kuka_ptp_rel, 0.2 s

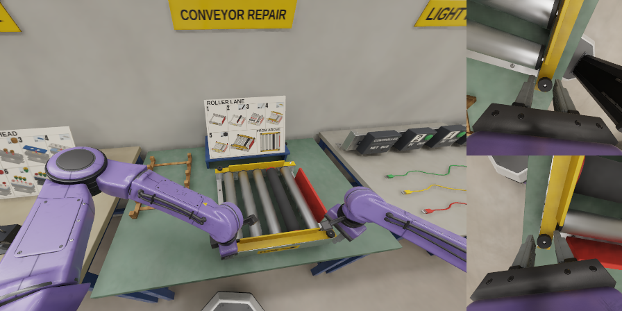R joints 131 90 33 130 -72 -94 128, 362 -342 91, 0 1 -100, 86 52 0, 38. L joints 102 25 66 129 -70 -81 -127, 300 32 92, 0 0 -100, -96 -29 0, 38. Torso joints 764. Base. Camera 132 3 685, 72 3 -69, 4 -100 0

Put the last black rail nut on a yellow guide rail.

R: PTP_REL {A1 1.44, A2 0.62, A3 1.46, A4 0.24, A5 2.94, A6 -3.27, A7 1.39}
L: PTP_REL {A1 1.72, A2 0.48, A3 1.01, A4 0.50, A5 2.50, A6 -0.65, A7 -0.37}
